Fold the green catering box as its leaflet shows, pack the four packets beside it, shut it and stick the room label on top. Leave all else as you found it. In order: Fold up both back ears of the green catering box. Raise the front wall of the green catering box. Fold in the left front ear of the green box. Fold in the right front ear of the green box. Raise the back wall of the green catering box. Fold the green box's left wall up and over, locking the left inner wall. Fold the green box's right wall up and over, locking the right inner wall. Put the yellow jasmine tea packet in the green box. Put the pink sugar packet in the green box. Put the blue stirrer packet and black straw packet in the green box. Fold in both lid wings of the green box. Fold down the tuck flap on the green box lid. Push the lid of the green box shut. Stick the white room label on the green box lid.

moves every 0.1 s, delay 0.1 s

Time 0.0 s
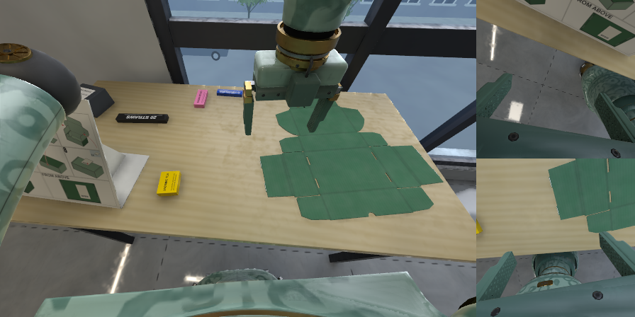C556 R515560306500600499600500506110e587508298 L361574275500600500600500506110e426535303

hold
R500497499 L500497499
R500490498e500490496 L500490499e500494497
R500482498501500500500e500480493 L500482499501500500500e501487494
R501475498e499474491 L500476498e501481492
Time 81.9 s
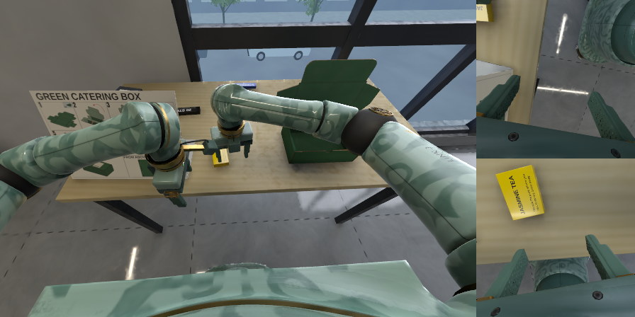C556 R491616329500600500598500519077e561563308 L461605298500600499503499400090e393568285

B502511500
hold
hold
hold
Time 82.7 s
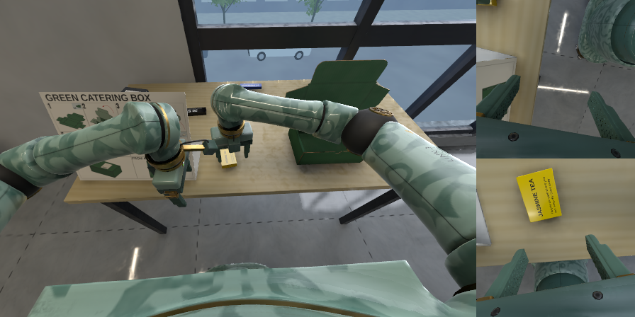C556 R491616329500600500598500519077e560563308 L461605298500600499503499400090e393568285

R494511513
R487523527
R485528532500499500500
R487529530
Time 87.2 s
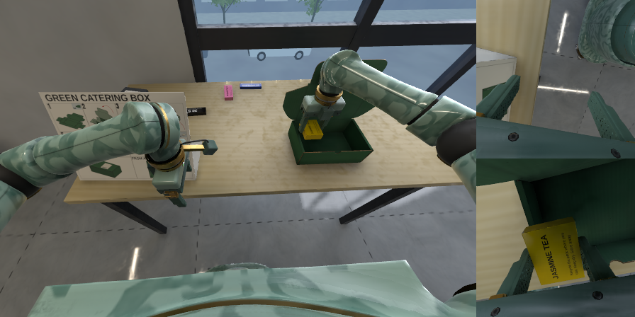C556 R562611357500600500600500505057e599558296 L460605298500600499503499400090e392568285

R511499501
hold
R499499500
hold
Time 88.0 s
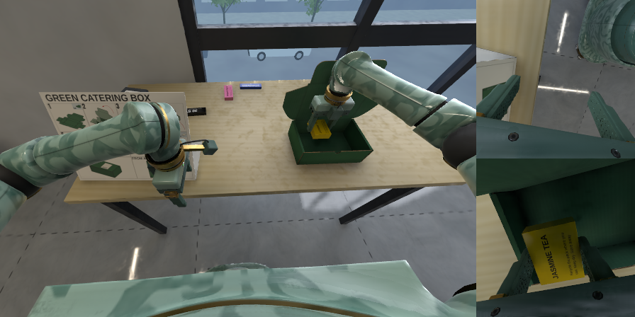C556 R568614359500600500600500504057e602558294 L460605298500600500503500400090e392568285

R500536504
R500536502
R500535501
R500528501
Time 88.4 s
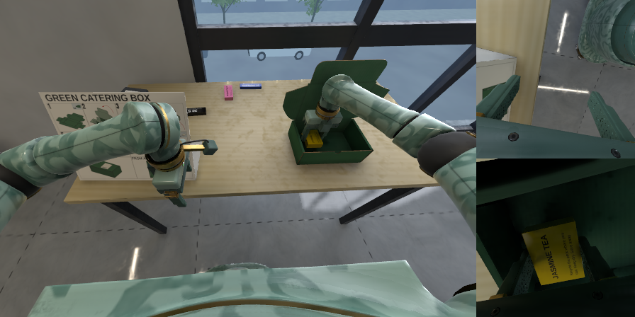C556 R568630361500600500600501503057e596566295 L460605298500600500503500400090e392568285

R500518500
R500508499
R500502499500500500510
hold
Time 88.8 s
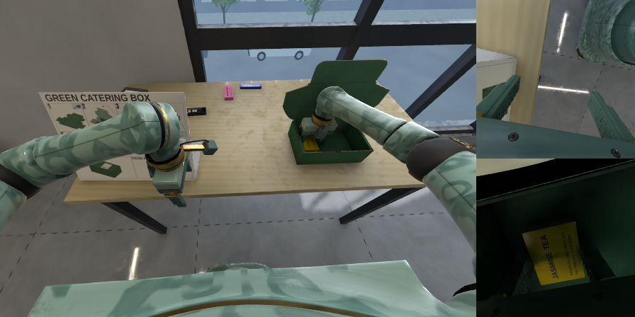C556 R567637361499600500600501503057e594570295 L460605298500600500503500400090e392568285

hold
hold
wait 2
R500476498 L500476499
R500453497 L500451500
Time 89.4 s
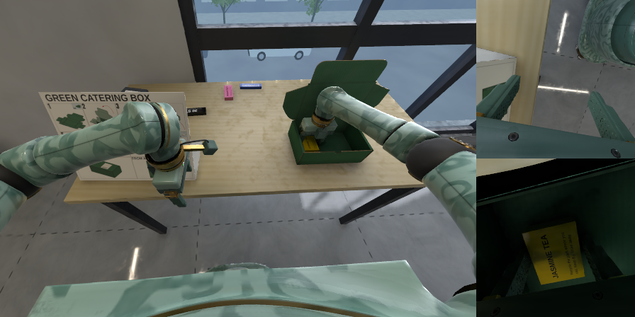C556 R567636361500600500600500503067e594569294 L460604298500600499503499400090e392568285

R500443494 L500441499e499447516
R499445488 L500446499e501453511
R494450474500500500500 L500467499
R488457460 L500489499
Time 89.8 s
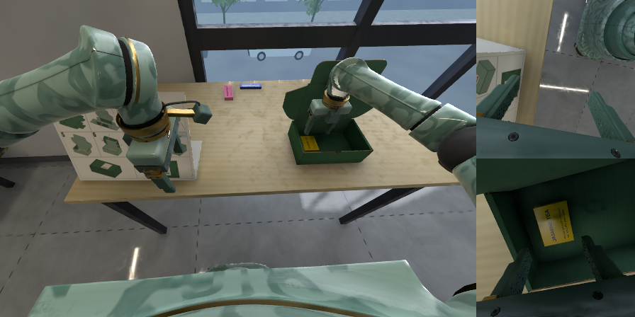C556 R567613357500600501600500504067e601560294 L460581298500600500503500400090e392548291

R486460452
R486461450
R485461450 L500499500
R485461450
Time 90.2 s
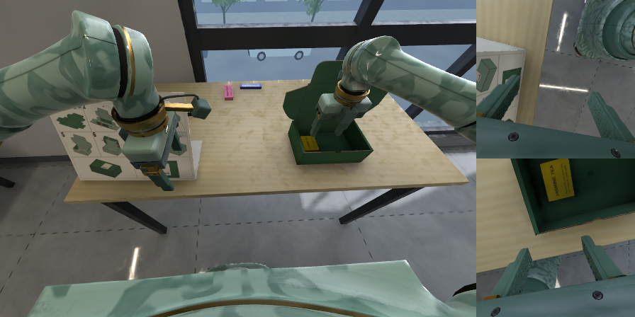C556 R561596337500600501600500504067e612551287 L460580298500600499503499400090e392545292

R485460451499500501500
R486463454
R492477470
R497492488
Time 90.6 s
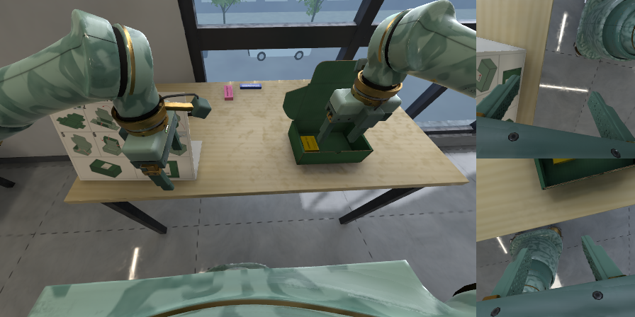C556 R556580317500600502600500504067e618540282 L461580298500600499503499400090e392545292

L500500500
hold
hold
B501501501
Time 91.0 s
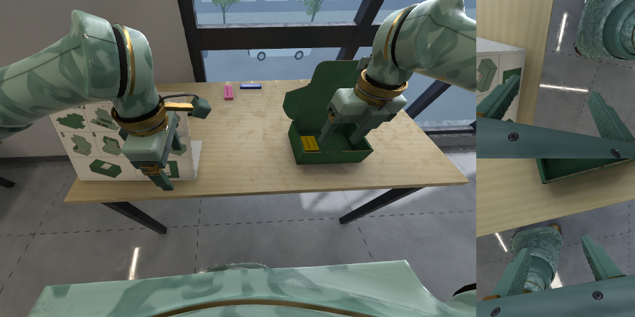C556 R556580316500600500600500504067e618539281 L460580298500600499503499400090e392545292

B504503504
B507506506
B510508508
B513510511
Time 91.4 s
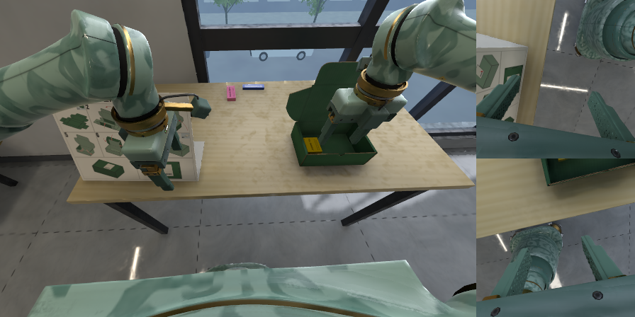C556 R555580316500600500600500504067e619539281 L460580298500600500503500400090e392545292

B515512513
B517514515
B519516517
B521518519
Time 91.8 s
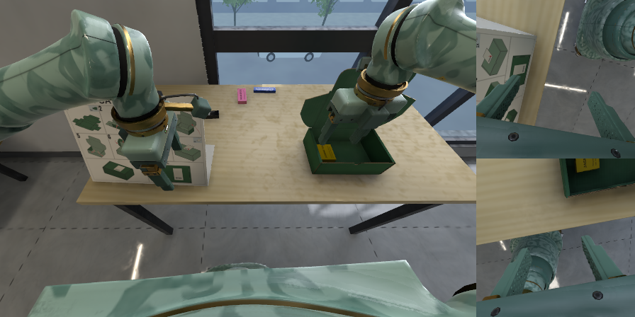C556 R555580316500600500600500504067e619539280 L460580298500600500503500400090e393545292

B523519520
B524520521
B525521522
B526522523
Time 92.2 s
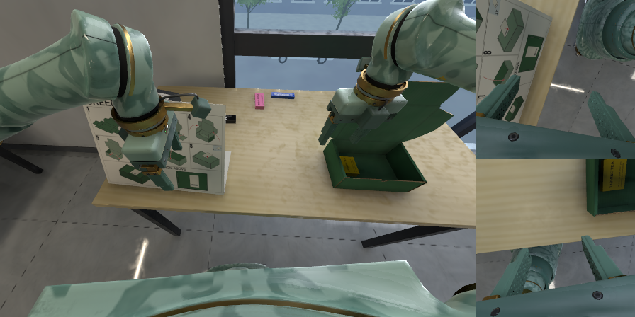C556 R555580316500600500600500504067e620539279 L460580298500600499503499400090e394545291

B527522523
B527522523
B527522523
B526522523
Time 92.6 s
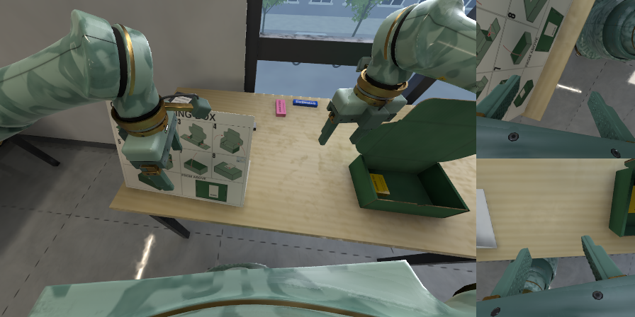C556 R555580316500600500600500504067e620539279 L460580298500600499503499400090e394545291

B525522523
B525521522
B524520521
B522518519
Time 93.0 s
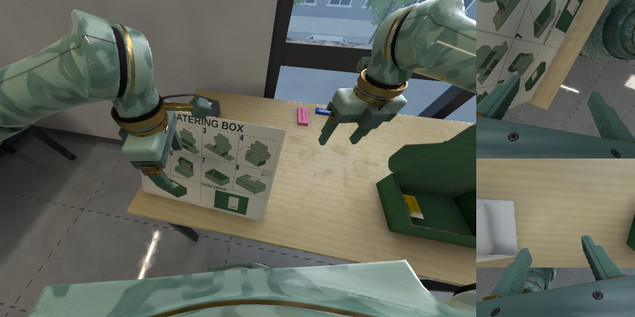C556 R556580316500600500600500504067e620539279 L461580298500600499503499400090e394545291

B520517518
B518515516
B516513514
B513511512
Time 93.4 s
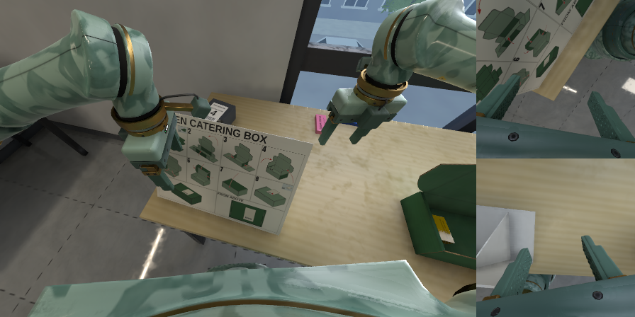C556 R556580316500600500600500504067e619539280 L461580298500600499503499400090e393545291

B511509509
B508507507
B506504505
B503502503
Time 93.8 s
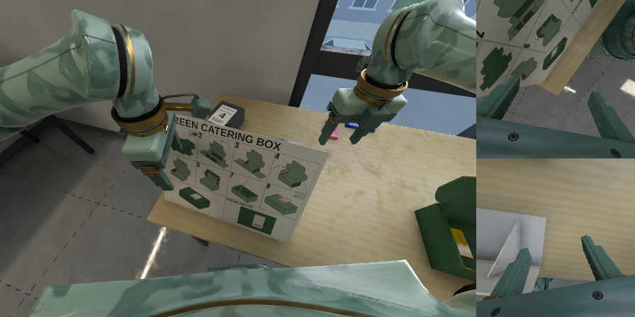C556 R556580316500600500600500504067e619539281 L461580298500600499503499400090e392545292

hold
hold
hold
hold
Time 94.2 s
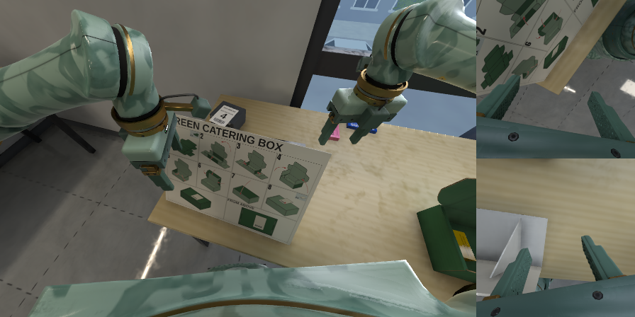C556 R555580316500600500600500504067e618539282 L460580298500600499503499400090e392545292

R513512515503503500500
R526525531506506500500
R532530537507506500500
R532529537508506499500
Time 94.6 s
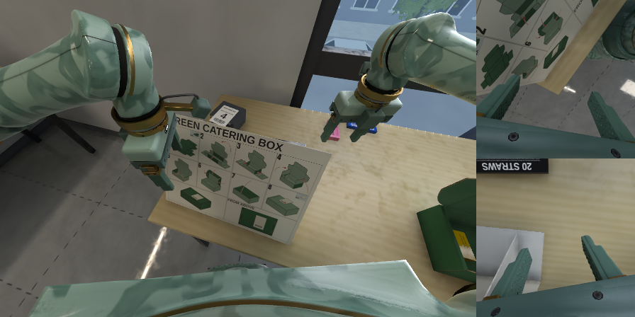C556 R562587325500600505600500498067e620542279 L460580298500600500503500400090e392545292

R531529536508507499500
R531529537508507499500
R532529537508507499500
R532529537509507498500
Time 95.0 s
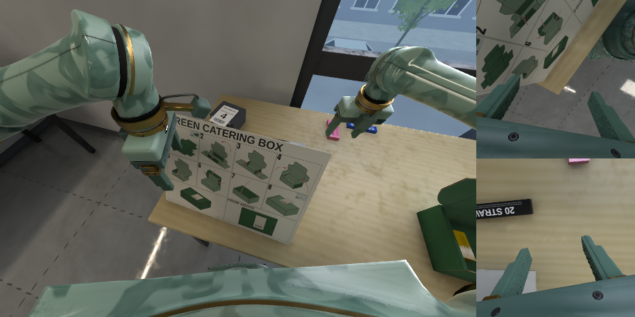C556 R576600341501599515599500489067e621549276 L460580298500600500503500400090e392545292

R532529537509506498500
R531528537508506498500
R531528537508507498500
R529527534508506498500
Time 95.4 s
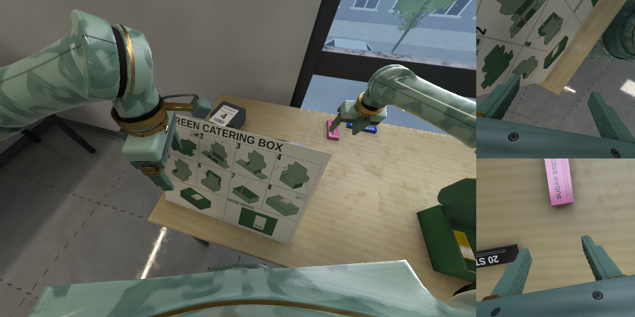C556 R589612357506596526598500479067e618555277 L460580298500600500503500400090e392545292

R519517521
R507505507503501499500
hold
hold
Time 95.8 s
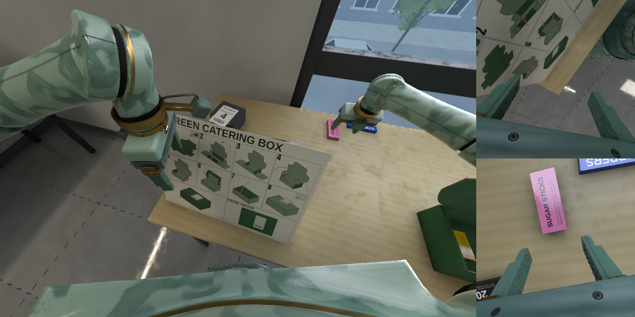C556 R595618365508595531597500475067e616559280 L460580298500600499503500400090e392545292

R502510511500501500500
R503521522
R503525525
R504525523
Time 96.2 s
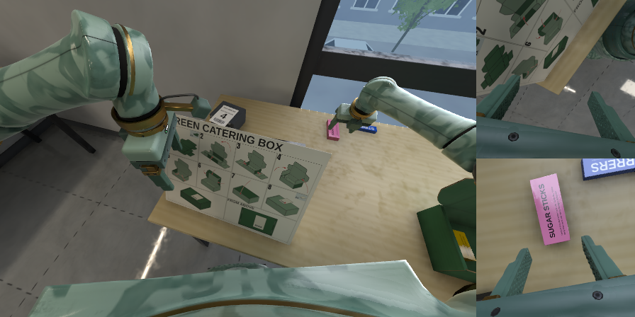C556 R596624371508595531596500474067e612562283 L460580298500600499503499400090e392545292

R504526517
R503526511
R502520506
R501512503
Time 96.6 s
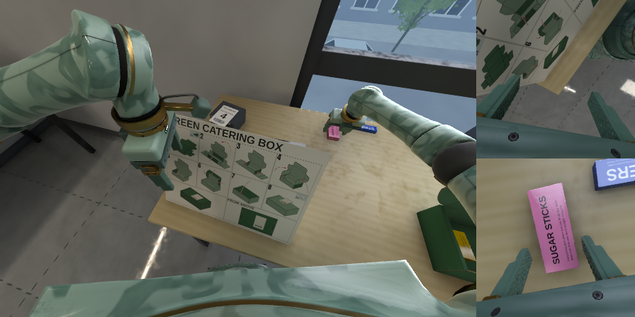C556 R598635378508595531596500474067e602567290 L460580298500600500503500400090e392545292

R500505502
hold
hold
R500499499500500500497
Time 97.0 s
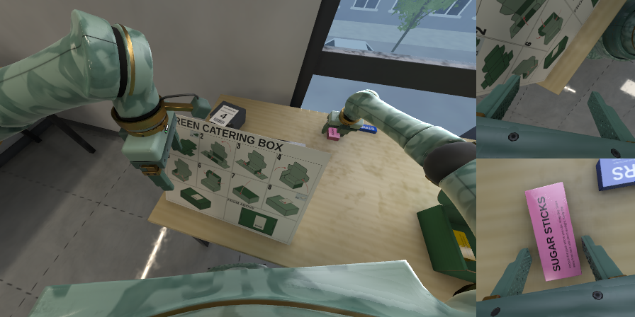C556 R598638379509595531596500473067e600568291 L460580298500600499503499400090e392545292

hold
R500499500500500500497
hold
R500499500500500500497
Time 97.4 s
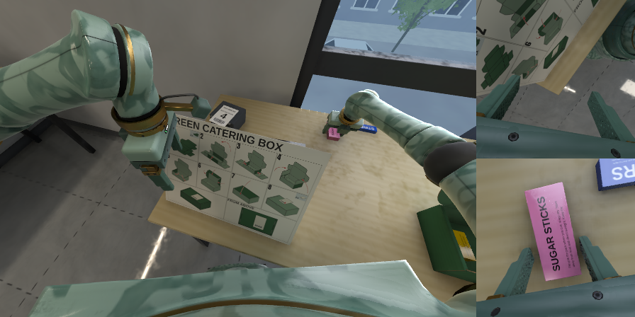C556 R598637379509595531596500474061e600568291 L460580298500600499503499400090e392545292

R500500499
R500500499500500500497
hold
R500499500500500500497
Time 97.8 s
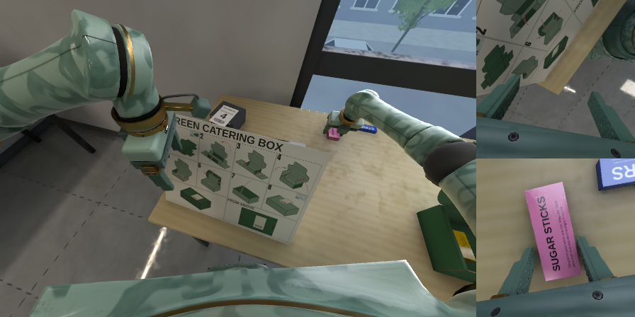C556 R598638379509595531596500474055e600568291 L460580298500600499503499400090e392545292

hold
R499499500500500500497
hold
R500499499500500500497
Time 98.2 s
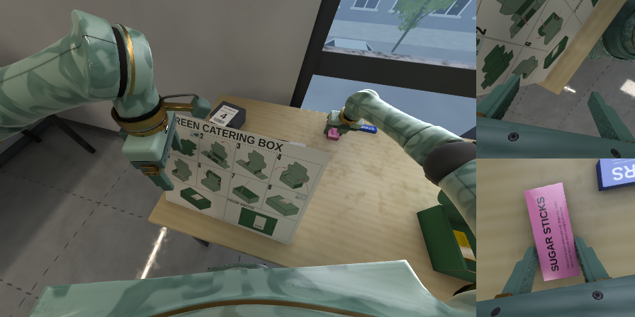C556 R598638379509595531596500473049e599568291 L460580298500600499503499400090e392545292

hold
R500500499500500500497
R500500500
hold
hold
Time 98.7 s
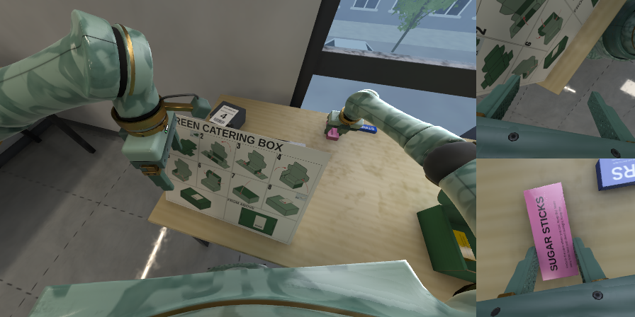C556 R598637379509595531596500473045e600568291 L460580298500600500503500400090e392545292

hold
R499476497
R498456495
R500465495
hold
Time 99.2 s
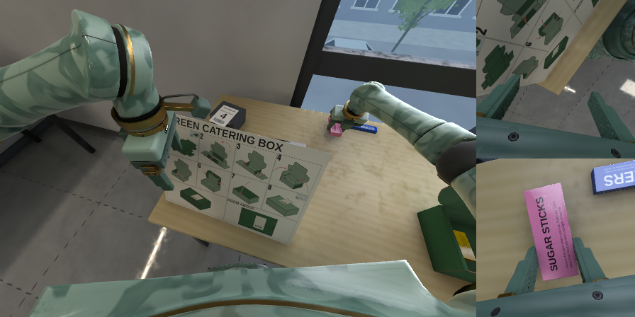C556 R598628377509595531596500474045e604565289 L460580298500600499503499400090e392545292

R500498500
R500499500500500500497
hold
R500499499
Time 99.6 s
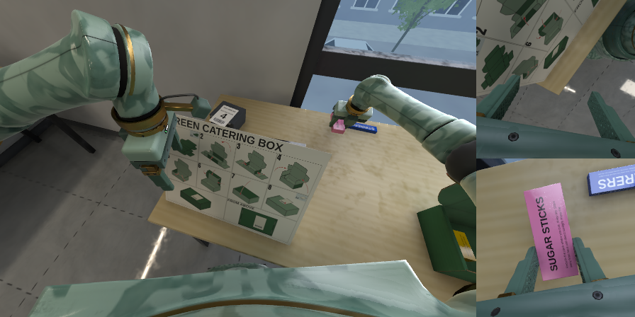C556 R598625377509595531596500474044e605564289 L460580298500600499503499400090e392545292

B497507500
B492518501
B487528501
B486532501
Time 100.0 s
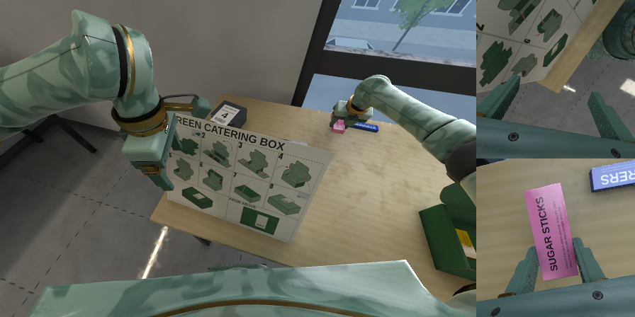C556 R597626377508595531596500474044e604564288 L460580298499600499503499400090e391545291

B487528501
B492518500
hold
hold
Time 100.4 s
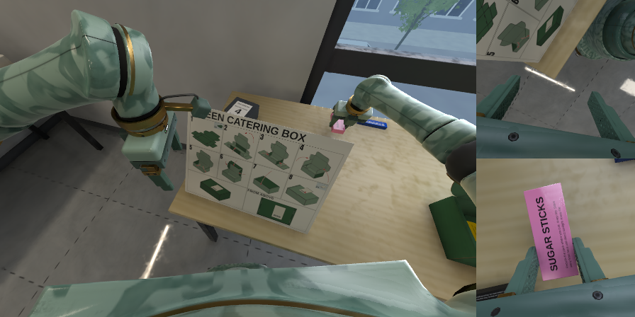C555 R598625377509595531596499474044e606564289 L461580298500600500503500400090e393545292

hold
hold
hold
hold
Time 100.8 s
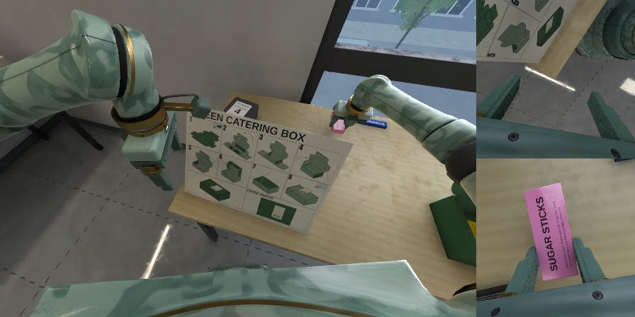C556 R598625377509595531596500474044e605564289 L460580298500600499503499400090e392545292

hold
R502477485
R503455470
R505447462
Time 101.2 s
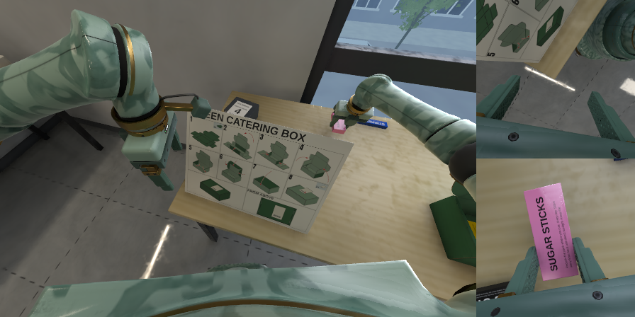C556 R598622374509595531596500474044e608562286 L460580298500600499503499400090e392545291

R506450461500501500500
R508453459
R510456457
R512458454
